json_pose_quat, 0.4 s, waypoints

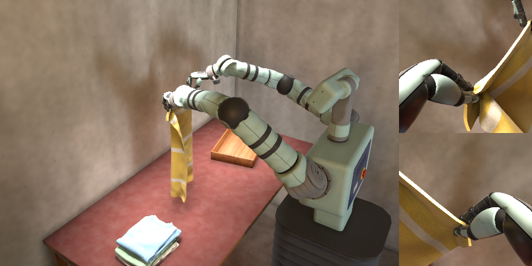R 684 -68 520, 37 16 -92, 89 23 40, 0, tips 13 32 106, 19 42 105, 4 43 106. L 644 132 521, 38 -26 -89, -88 19 -43, 0, tips 16 -29 106, 18 -43 106, 4 -36 103. Base. Camera -215 1124 1151, 51 -70 -50, -82 -57 -2
{"right": {"position": [0.684, -0.068, 0.520], "rotation": [0.101, 0.594, 0.778, 0.178], "gripper": 0.000, "thumb": [0.013, 0.032, 0.106], "index": [0.019, 0.042, 0.105], "middle": [0.004, 0.043, 0.106]}, "left": {"position": [0.644, 0.132, 0.521], "rotation": [0.070, -0.596, 0.767, -0.224], "gripper": 0.000, "thumb": [0.016, -0.029, 0.106], "index": [0.018, -0.043, 0.106], "middle": [0.004, -0.036, 0.103]}, "base": [0.000, 0.000, 0.000]}

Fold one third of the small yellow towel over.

{"right": {"position": [0.721, -0.061, 0.520], "rotation": [0.134, 0.591, 0.766, 0.212], "thumb": [0.014, 0.054, 0.097], "index": [0.016, 0.027, 0.099], "middle": [0.004, 0.035, 0.103]}, "left": {"position": [0.681, 0.139, 0.521], "rotation": [0.090, -0.613, 0.746, -0.243], "thumb": [0.015, -0.056, 0.096], "index": [0.016, -0.027, 0.099], "middle": [0.004, -0.034, 0.102]}}
